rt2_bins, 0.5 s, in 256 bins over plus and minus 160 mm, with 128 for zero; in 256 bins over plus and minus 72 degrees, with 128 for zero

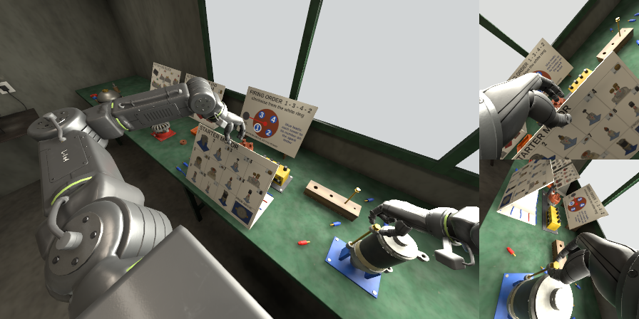R 479 -115 248, 0 0 -100, 54 84 0, 7, tips 14 26 104, 13 55 105, 6 37 56, -8 34 51, -18 34 45. L 454 357 317, 0 0 -100, -98 18 0, 33, tips 12 -16 105, 20 -62 105, 5 -63 106, -8 -34 55, -18 -33 50. Base. Camera 116 53 665, 55 45 -70, 64 -77 0

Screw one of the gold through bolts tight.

0 128 128 129 128 128 125 253 128 131 129 128 123 128 127 128 133 128 128 132 129 127 132 128 128 128 128 128 128 148 128 128 128 128 128 128 128 128 128 128 128 128 128 128 128 128 128 128
